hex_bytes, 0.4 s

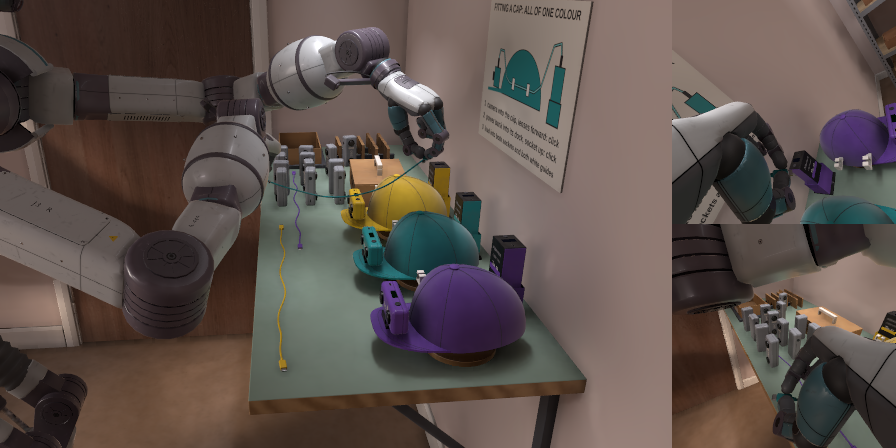R -207 421 1286, -36 87 35, 63 -5 78, 0, tips 24 44 133, 27 70 136, 9 56 79. L 174 301 1038, 30 95 -10, -61 27 74, 0, tips 24 -44 133, 28 -70 136, 9 -56 79. Base. Camera 573, 0 39 92, 100 0 0

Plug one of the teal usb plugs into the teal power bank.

7476476D597B7C255FFF680080080080080080080080080056882794E87A569A6BFFF800800800800800800800800800800800800
